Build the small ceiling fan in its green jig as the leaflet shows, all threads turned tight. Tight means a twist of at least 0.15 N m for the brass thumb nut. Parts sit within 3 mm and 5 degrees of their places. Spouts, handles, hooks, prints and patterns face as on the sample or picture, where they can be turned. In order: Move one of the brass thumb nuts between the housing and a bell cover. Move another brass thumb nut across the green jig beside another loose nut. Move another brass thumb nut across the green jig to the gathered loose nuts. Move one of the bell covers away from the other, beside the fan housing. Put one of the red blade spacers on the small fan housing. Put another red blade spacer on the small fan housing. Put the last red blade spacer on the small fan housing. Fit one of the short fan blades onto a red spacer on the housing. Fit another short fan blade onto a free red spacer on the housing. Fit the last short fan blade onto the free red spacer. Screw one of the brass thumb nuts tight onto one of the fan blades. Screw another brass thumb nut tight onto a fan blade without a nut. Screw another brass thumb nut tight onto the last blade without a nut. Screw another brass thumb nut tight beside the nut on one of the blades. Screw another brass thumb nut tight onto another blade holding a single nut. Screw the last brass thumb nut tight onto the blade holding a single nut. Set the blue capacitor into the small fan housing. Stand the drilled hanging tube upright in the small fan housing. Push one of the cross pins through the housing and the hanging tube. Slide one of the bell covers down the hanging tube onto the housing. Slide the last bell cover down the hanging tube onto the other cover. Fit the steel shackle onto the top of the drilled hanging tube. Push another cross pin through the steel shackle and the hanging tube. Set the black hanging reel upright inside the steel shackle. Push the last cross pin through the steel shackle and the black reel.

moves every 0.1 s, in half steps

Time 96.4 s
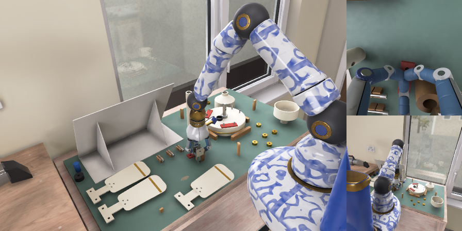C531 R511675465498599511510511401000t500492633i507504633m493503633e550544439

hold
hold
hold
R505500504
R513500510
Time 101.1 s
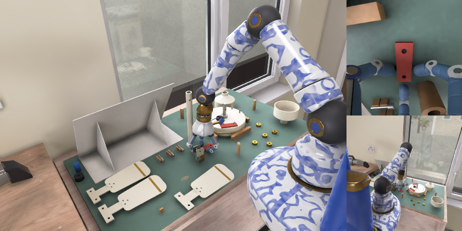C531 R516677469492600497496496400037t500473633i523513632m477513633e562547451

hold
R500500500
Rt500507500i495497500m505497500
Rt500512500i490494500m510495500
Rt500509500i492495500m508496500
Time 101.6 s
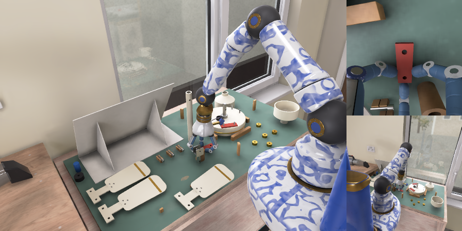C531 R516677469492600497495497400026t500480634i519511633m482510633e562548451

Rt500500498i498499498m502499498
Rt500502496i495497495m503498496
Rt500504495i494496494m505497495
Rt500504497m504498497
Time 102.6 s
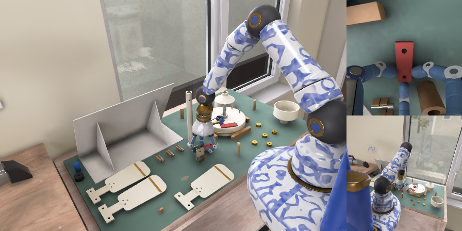C531 R516677469492600497496496400025t500479633i518511632m484510632e562547451

R504470501500504500500
R510466506500510500500
R520464514500518500500i496494497
R531464521500528500500
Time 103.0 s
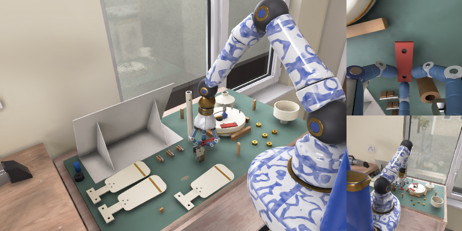C531 R518670470491600498488497401025t500479633i518511632m484510632e566542448

R541462531501534498500t500505497
R549460540499534497500
R555458547498536499500i496493497m501498499
R555458552500536500500i496493496
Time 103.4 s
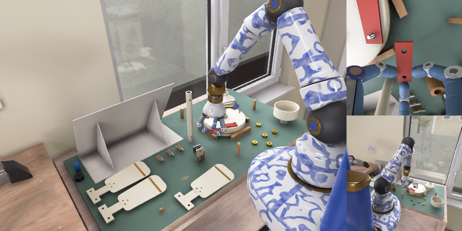C531 R530660479492600500460496408025t500479633i518511632m484509632e574537445

R554456553501536498500t500506497
R554456555501536498500i495493496m502499499
R555460556500536500500
R555462558500536500500t500506496
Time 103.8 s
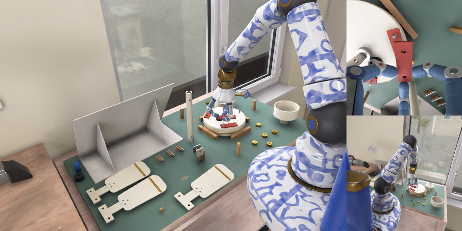C531 R541651491492600502437497422025t500479633i519511632m484509632e581533443

R553464557500536500500i495492495
R550466558500536500500i494492495
R547474561500536500500
R542484564500536500500
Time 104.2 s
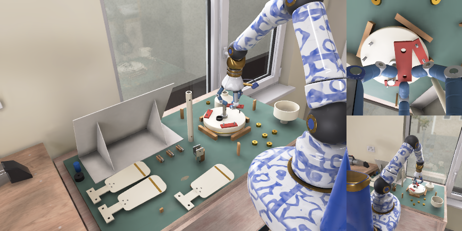C531 R551645502492600504421496439025t500479633i519511632m484509632e585533443

R537498564500538500500
R528512565501536498500
R520524564503536499500
R513532559502534501500
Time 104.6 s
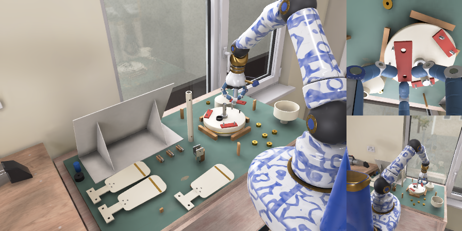C531 R558648518494600506406496466025t500479633i519511632m484509632e585539450

R510532551502532501500
R508530540502528501500
R505528530502524501500
R503524520502520501500
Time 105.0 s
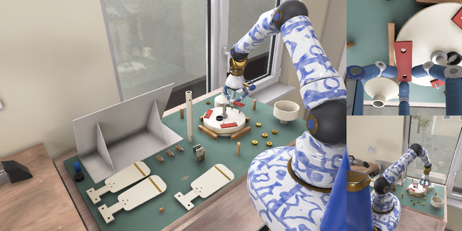C531 R559654526494600507401495485025t500479633i519511632m484509632e583546456

R501522513503514499500
R500524506
R499518502500502500500
hold
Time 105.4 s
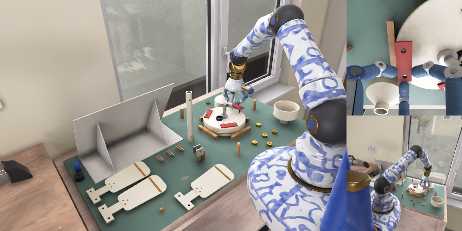C531 R559658527495600508401496490025t500479633i519511632m484509632e582550458

Rm501499500
hold
hold
R500500500502504501500
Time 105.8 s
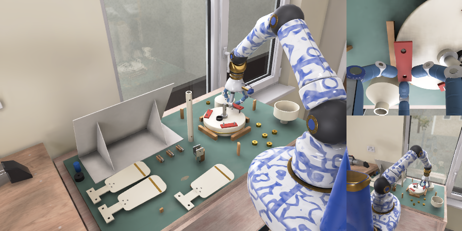C531 R559658527495600508401496490025t500479633i519511632m484509632e582550458

R500502500501508503500
R500504500501508503500
R501508498
R501510498
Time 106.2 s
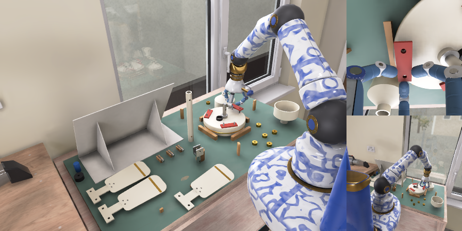C531 R559660527494599509400494494025t500479633i519511632m484509632e582550458

R500510500
R499510502
R500510500
R500510500
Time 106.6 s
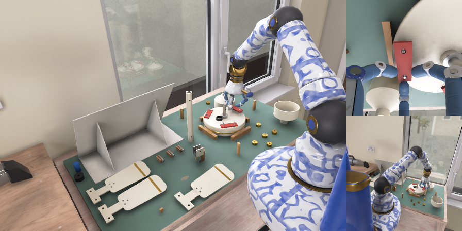C531 R559662527494599509400494494025t500479633i519511632m484509632e582551459

R501510498
R500512500
R500512500
R500508500
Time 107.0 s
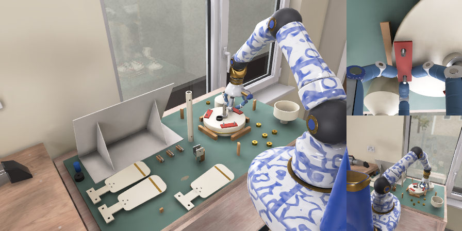C531 R559664527494599509400494494025t500479632i519511632m484509632e582552460

hold
R500500500
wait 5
Rt500504498i497496497m501500500
R500498500t500501500i500499500m501500500
Rt500499500i501500500m499500500
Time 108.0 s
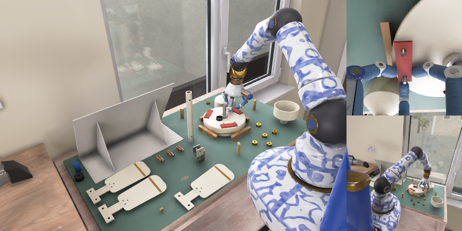C531 R559664527494599509400494494025t500479633i519511632m484509632e582552460

Rt500498500i502501500m498501500
Rt500497500m497501500
Rt500496500i503502500m495503500
Ri502501500
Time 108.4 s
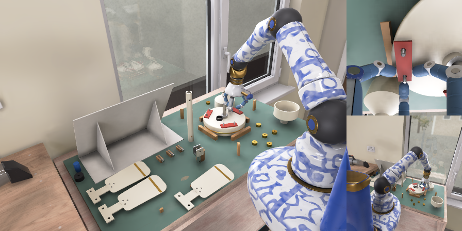C531 R559664527494599509400494494030t500476633i521512632m481510632e582552460

hold
hold
Rm499501500
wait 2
R500498500
Rt500501500
hold
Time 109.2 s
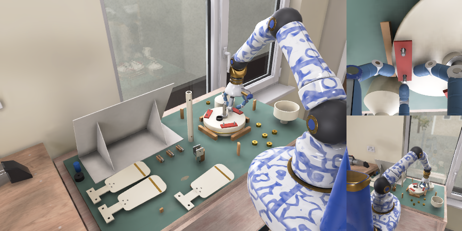C531 R559664527494599509400494494035t500474633i522513632m478512632e582552460

hold
R500482500
R501464496
R501448481499502502500
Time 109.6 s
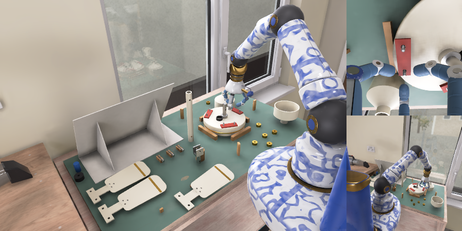C531 R559659527494599509400494494035t500475633i522513632m478513632e582550459

R499440463499504502500
R494440440497506501500
R484446421497506503500
R469456409497508503500
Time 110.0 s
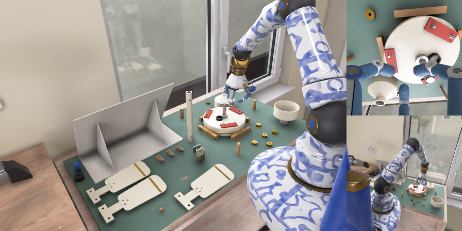C531 R557647513492599509400492499035t500475633i522513632m478513632e583537448

R455468405495510502500
R444482407495510502500
R439492409495510502500
R436498411495510502500
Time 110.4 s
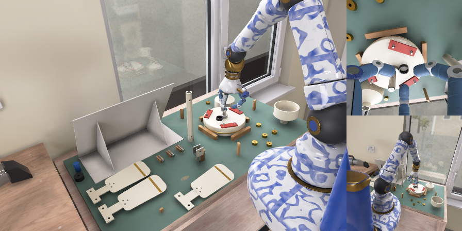C531 R547644495491599508401491505035t500475633i522513632m478513632e579528436

R434502412496508500500t500499500
R431506413494508500500
R428508414495510502500i501501500m499501500
R430510417495510502500t500499500
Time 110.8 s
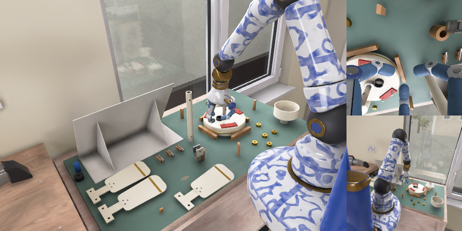C531 R530645475490599505401490514036t500474633i522513632m478513632e572525428

R429510419496508500500t500499500
R424510421496506500500
R422510424496506500500t500499500i501500500m499501500
R419510427496506500500
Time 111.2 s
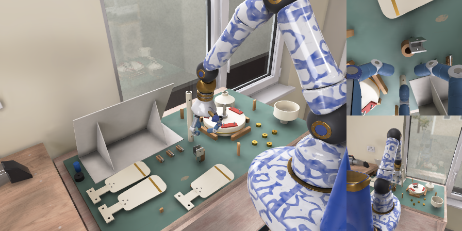C531 R514647458491600503402490519038t500473633i523513633m477514632e564525423

R418510429497506503500t500499500i501501500m499501500
R416510429497508503500
R416508430497508501500t500499500i501501500m499500500
R417508433496506500500t500499500
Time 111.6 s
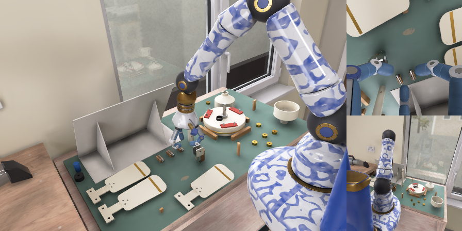C531 R495649443490600501404490525040t500472633i524514633m476514632e553528418

R415510432496504500500t500499500i501500500m499500500
R415510430496506500500t500499500i501500500
R415510430497506501500t500499500m499501500
R415510430497506503500t500499500
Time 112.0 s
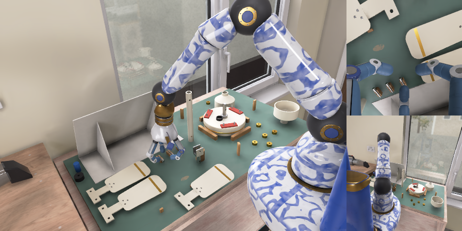C531 R479651430491600499405491529042t500471633i525514633m475514632e542533413

R415510432497506503500t500499500i501501500m499501500
R414510434497506501500t500499500
R415510432497506501500t500499500i501501500m499500500
R417512433497506503500t500499500m499500500
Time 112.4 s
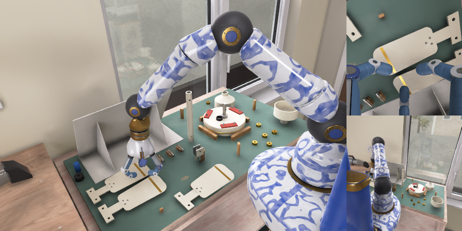C531 R461654415490599497406492533044t500470632i526515633m474515633e530542407

R419512434495506502500t500499500i501501500
R416514435496506500500t500499500m499501500
R419516438497506501500i501500500
R430518443497506503500
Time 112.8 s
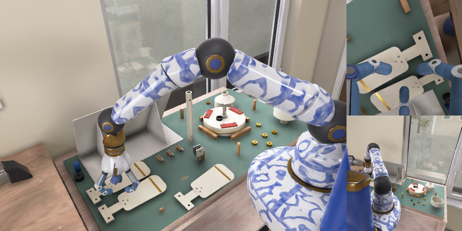C531 R441657399490599495408493538046t500469633i527516633m473516633e519554400

R442520451497504503500
R456526465497504501500
R466532476497504501500
R484530487
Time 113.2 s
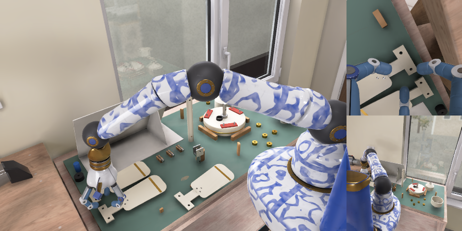C531 R433662392490599493409493541047t500469633i527515633m473516633e513566396

R495526496499502502500
R500514500
hold
R501500503
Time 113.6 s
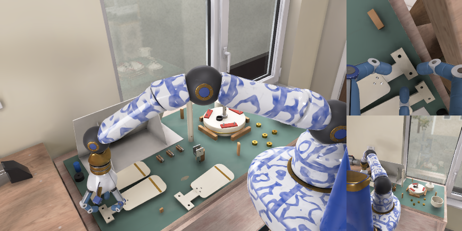C531 R432666392489599493409493542047t500469633i527515633m473516633e512569395

hold
hold
hold
R500510500
R500524500
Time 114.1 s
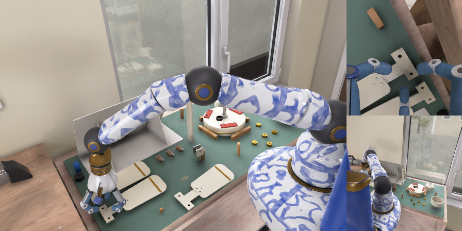C531 R432667392489599493409493542047t500469633i527515633m473516633e512569395

R500532500
R500532500
R500526500499500502500
R500520500
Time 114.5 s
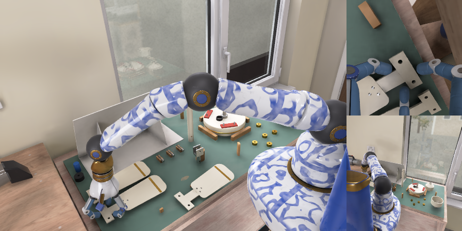C531 R432673392489599493409493542047t500469633i527515633m473516633e511573396

hold
hold
hold
Rt500504500i495498500m504497500
hold
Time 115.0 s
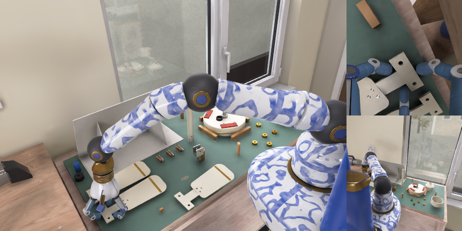C531 R432674392489599493409492542043t500471633i525515633m474515633e511574396

Rt500503500i495497500m504497500
Rt500505500i495497500m504498500
Rt500505500i496497500m504498500
Ri499500500m504498500
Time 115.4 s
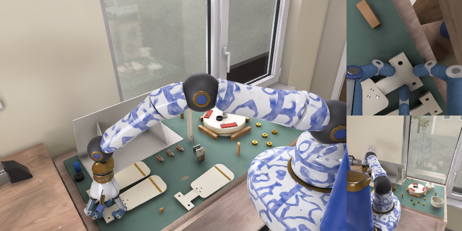C531 R432674392488599493409492542034t500475633i521512633m478512633e511574396

Rt500499499i499499499m501500499
Rt500502498i494496497m505497497
hold
hold
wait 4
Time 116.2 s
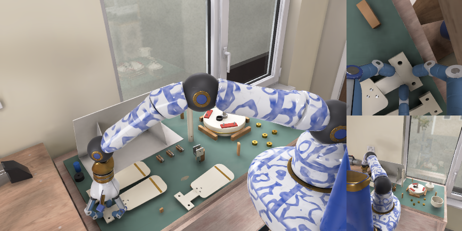C531 R432674392488599493409492542033t500475632i521512633m479511632e511574396

R500484500
R502466501
R505450504501504498500
R513446511501512498500t500504498i494497497m506499497
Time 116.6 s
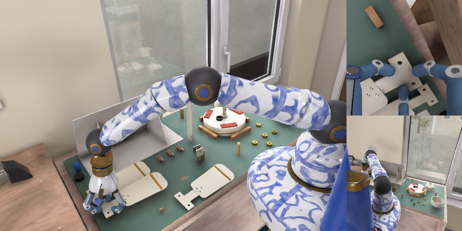C531 R432668392489599493410493543033t500474633i521511633m479511633e512569396

R529456524500522496500t500505498i493496497m507498497
R547466538500532496500
R562474550500536496500t500506497i491495496m508497496
R571478556501538496500t500507496i491495495m509497495
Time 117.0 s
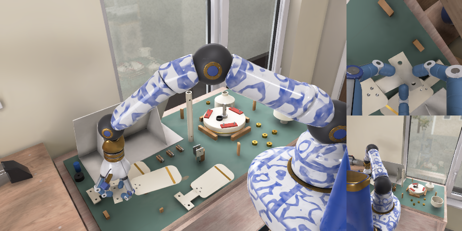C531 R441661400489599495420494560033t500475633i521512633m479511633e518557398

R579482563502538494500
R580484564502536494500t500507495i489494494m510496494
R580486565500538496500t500508495m511496493
R582486566500538496500i488493493m512495493
